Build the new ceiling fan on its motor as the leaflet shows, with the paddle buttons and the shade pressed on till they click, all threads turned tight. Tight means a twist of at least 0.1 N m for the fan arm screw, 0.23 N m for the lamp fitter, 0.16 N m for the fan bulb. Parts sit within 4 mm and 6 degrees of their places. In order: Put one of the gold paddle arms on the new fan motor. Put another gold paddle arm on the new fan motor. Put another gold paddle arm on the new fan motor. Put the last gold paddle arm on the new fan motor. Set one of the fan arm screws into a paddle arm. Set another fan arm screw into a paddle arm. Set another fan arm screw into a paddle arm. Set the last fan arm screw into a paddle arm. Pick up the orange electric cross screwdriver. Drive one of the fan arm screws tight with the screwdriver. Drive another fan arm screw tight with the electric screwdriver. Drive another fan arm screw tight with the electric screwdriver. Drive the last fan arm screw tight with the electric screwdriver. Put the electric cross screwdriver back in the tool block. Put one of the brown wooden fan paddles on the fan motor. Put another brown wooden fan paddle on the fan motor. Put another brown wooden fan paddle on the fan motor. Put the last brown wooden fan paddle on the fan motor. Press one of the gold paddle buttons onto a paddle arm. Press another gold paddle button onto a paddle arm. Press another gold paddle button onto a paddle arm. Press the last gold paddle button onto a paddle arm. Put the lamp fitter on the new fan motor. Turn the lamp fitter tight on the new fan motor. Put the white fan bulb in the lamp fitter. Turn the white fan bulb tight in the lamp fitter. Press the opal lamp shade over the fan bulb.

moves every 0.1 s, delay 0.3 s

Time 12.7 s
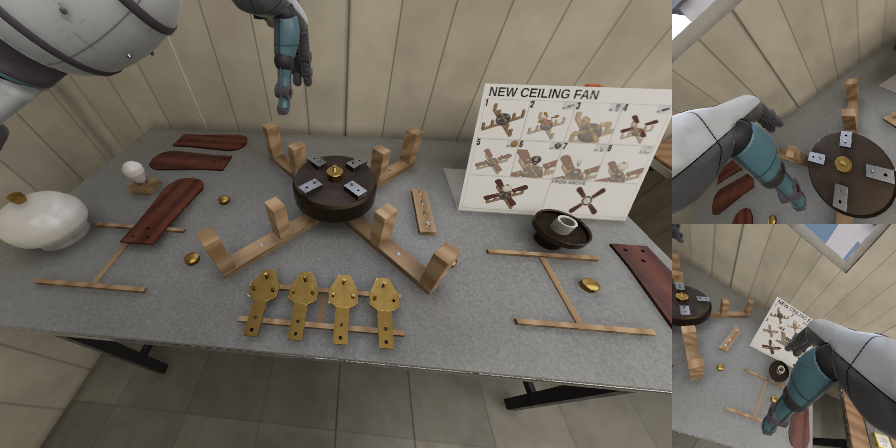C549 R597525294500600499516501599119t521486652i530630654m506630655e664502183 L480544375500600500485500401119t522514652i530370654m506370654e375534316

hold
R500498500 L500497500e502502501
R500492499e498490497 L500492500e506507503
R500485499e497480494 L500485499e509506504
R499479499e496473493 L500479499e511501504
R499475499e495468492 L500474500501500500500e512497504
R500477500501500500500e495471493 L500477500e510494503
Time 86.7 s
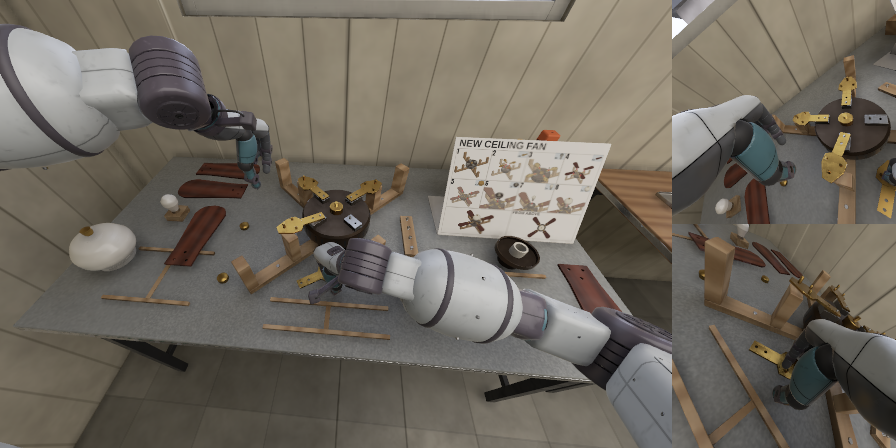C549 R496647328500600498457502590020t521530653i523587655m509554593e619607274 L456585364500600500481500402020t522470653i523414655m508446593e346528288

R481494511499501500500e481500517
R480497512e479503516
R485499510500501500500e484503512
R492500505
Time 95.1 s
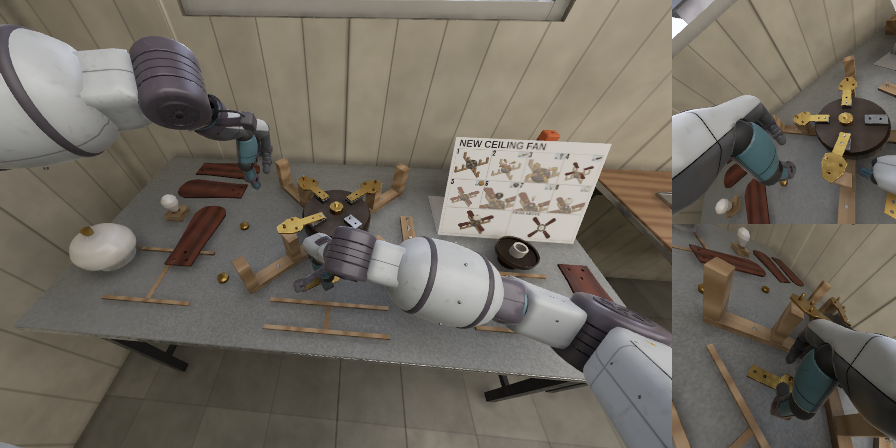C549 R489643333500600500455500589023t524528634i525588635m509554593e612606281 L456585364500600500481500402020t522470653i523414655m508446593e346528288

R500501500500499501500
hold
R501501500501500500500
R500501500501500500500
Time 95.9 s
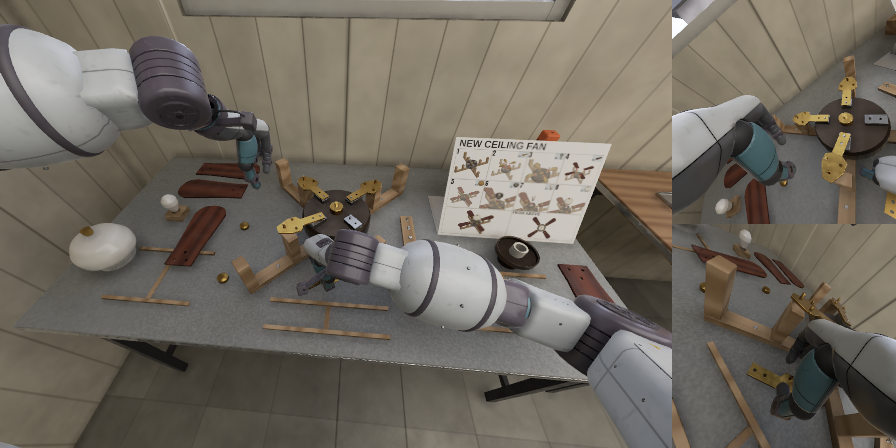C549 R489644333500600501454498589023t524528634i525588635m509554593e613607280 L456585364500600500481500402020t522470653i523414655m508446593e346528288

R501502500501499500500
hold
R500502500501499501500
R501502499
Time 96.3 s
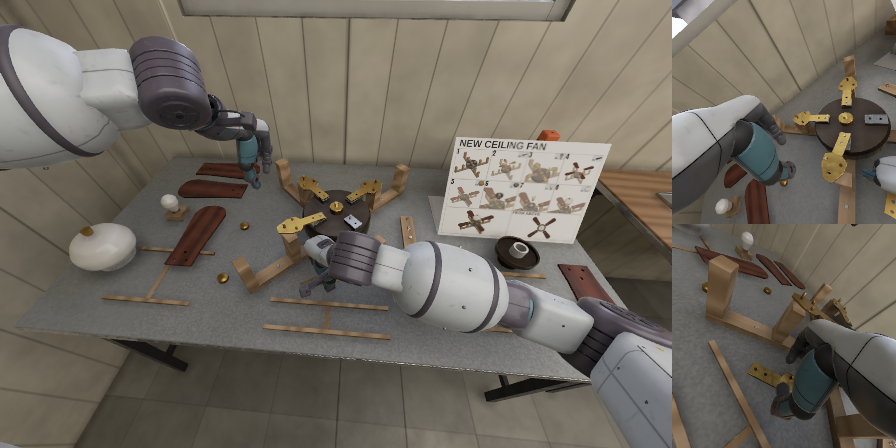C549 R489644332499600502453498588023t524528634i525588635m509554593e614607279 L456585364500600500481500402020t522470653i523414655m508446593e346528288

R501502499
hold
hold
hold
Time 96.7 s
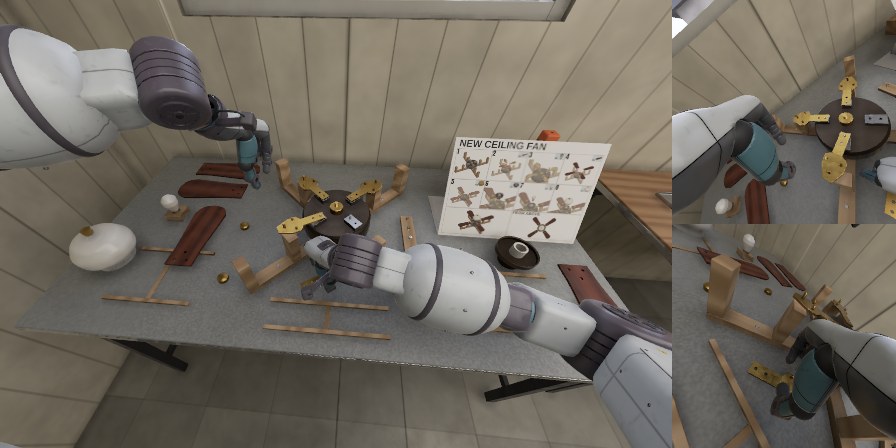C549 R489645332498600503452496587023t524528634i525588635m509554593e615607278 L456585364500600500481500402020t522470653i523414655m508446593e346528288

R500508500
R500515500
R501517500501501500500
R501514500
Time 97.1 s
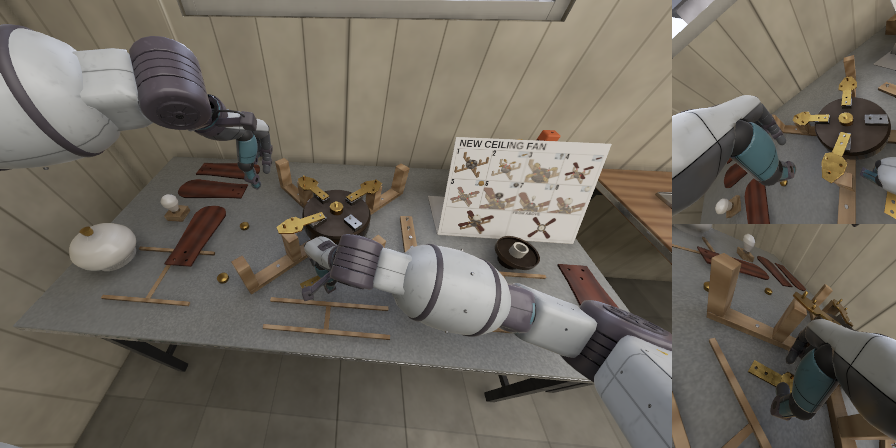C549 R489645332498600503452496587023t524528634i525588635m509554593e615607278 L456585364500600500481500402020t522470653i523414655m508446593e346528288

R500511499
R500507500
R500504500e501498501
Re501497502
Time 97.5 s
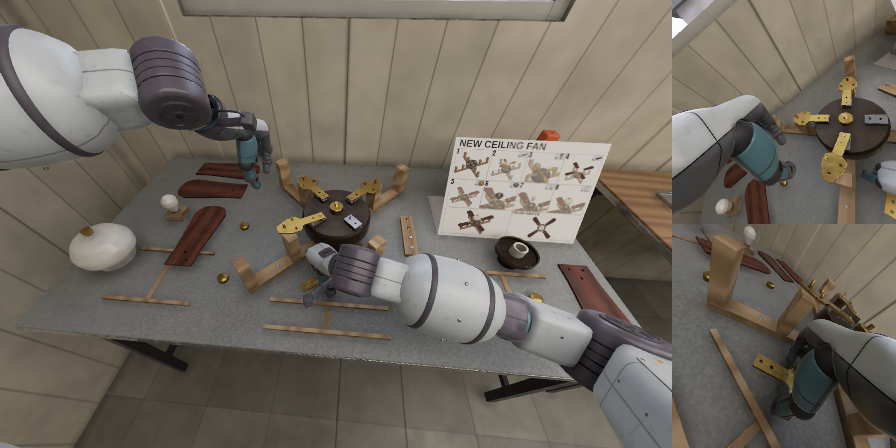C549 R490652332498600504452495588023t524528634i525588635m509554593e615610275 L456585364500600500481500402020t522470653i523414655m508446593e346528288

hold
hold
R499501501499500500500t500504500i500497500
R499502501t500505500i501495500
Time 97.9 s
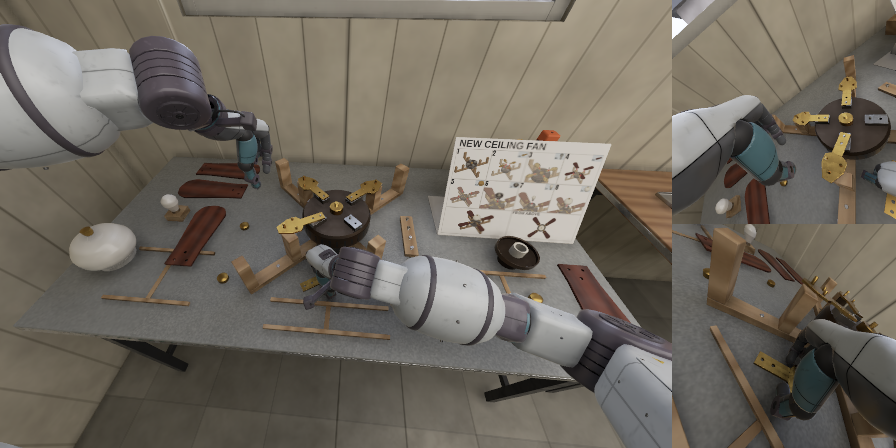C549 R490653332498600504452495588023t524528633i525588635m509554593e615610275 L456585364500600500481500402020t522470653i523414655m508446593e346528288

R499502501499500499500i501495500
Ri501495500
R500501501500500500500i500495500
R501501500t500502500i500495500
Rt500503500i500495500
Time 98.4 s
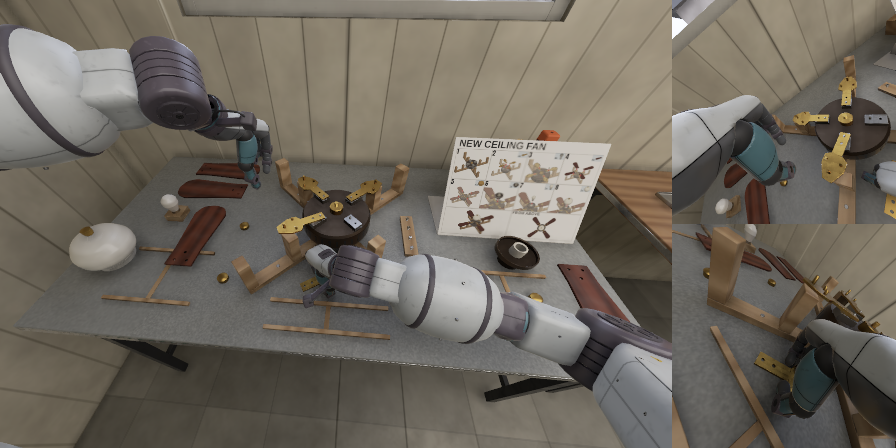C549 R489654332499600503452497588017t524532633i526584635m509554593e614610276 L456585364500600500481500402020t522470653i523414655m508446593e346528288

Rt500503500i501495500
Rt500504500i501495500
Rt500501499i500498499
Rt500502499i500497499m500500498
